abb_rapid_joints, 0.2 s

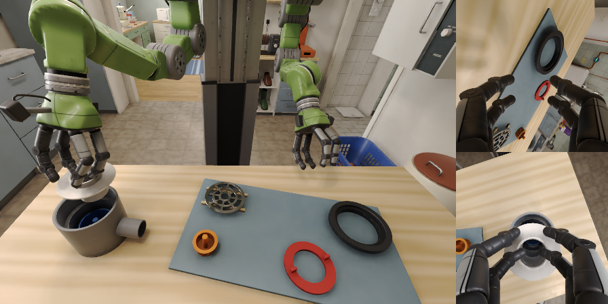R joints 25 -14 80 54 139 119 -130, 543 -412 185, 36 -17 -92, -42 -91 0, 33, tips 18 -25 146, 18 25 147, -18 19 145, -18 -18 145. L joints -14 -58 67 93 149 67 13, 482 145 102, 73 1 -69, 66 26 70, 52, tips 19 34 146, 18 -34 146, -18 -35 146, -18 34 146. Torso joints 770. Base. Camera 866 -178 468, -78 14 -61, 16 99 3
T_ROB_R: MoveAbsJ [24.8,-14.1,80.0,53.9,139.5,119.1,-130.3], vmax, fine, tool0;
T_ROB_R: g_MoveTo 33.5;
T_ROB_R: Set_thumb [18.4,-24.8,146.4];
T_ROB_R: Set_index [18.4,24.6,146.7];
T_ROB_R: Set_middle [-18.4,18.5,145.2];
T_ROB_R: Set_ring [-18.4,-18.0,145.1];
T_ROB_L: MoveAbsJ [-13.9,-58.1,67.0,93.2,149.2,66.9,13.4], vmax, fine, tool0;
T_ROB_L: g_MoveTo 52.2;
T_ROB_L: Set_thumb [18.7,33.7,146.0];
T_ROB_L: Set_index [18.4,-34.5,146.1];
T_ROB_L: Set_middle [-18.4,-34.8,146.4];
T_ROB_L: Set_ring [-18.4,34.2,146.2];
Set_torso [769.7];
Set_base [0.0,0.0,0.0];

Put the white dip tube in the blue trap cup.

T_ROB_R: MoveAbsJ [24.8,-13.5,79.0,53.6,140.0,118.1,-129.8], vmax, fine, tool0;
T_ROB_R: g_MoveTo 33.1;
T_ROB_R: Set_thumb [18.4,-24.4,147.2];
T_ROB_R: Set_index [18.4,24.3,146.7];
T_ROB_R: Set_middle [-18.4,67.0,145.2];
T_ROB_R: Set_ring [-18.4,-66.6,145.1];
T_ROB_L: g_MoveTo 52.4;
T_ROB_L: Set_thumb [18.7,33.3,146.0];
T_ROB_L: Set_index [18.4,-34.6,146.1];
T_ROB_L: Set_middle [-18.4,-34.7,146.4];
T_ROB_L: Set_ring [-18.4,35.0,146.1];
Set_base [-0.1,0.0,0.0];
